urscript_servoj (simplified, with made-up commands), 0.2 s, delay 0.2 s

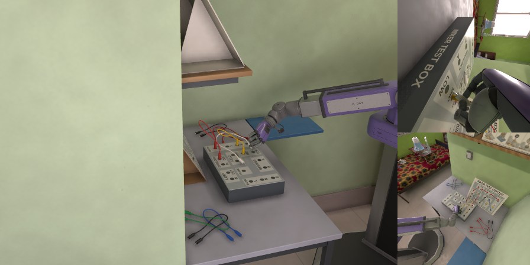R joints 60 71 77 67 -58 -161, 503 -468 903, 61 -51 -60, 64 76 0, 0, tips 19 38 104, 19 57 104, 7 33 70, -8 29 64, -18 31 57. Torso joints 714. Base. Camera 1762 848 1928, -53 -71 -47, -80 60 0
servoj([1.0427, 1.2448, 0.077, 1.1747, -1.0101, -2.8049])
rq_move(255)
set_thumb([0.019, 0.038, 0.104])
set_index([0.019, 0.057, 0.104])
set_middle([0.007, 0.033, 0.070])
set_ring([-0.008, 0.029, 0.064])
set_little([-0.018, 0.031, 0.057])
set_torso([0.714])
set_base([0.000, 0.000, 0.0000])

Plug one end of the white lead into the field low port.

servoj([1.0404, 1.2378, 0.078, 1.1789, -1.0055, -2.8115])
set_thumb([0.021, 0.056, 0.091])
set_index([0.023, 0.041, 0.093])
set_ring([-0.009, 0.029, 0.063])
set_little([-0.016, 0.031, 0.057])
set_base([0.000, 0.000, 0.0001])
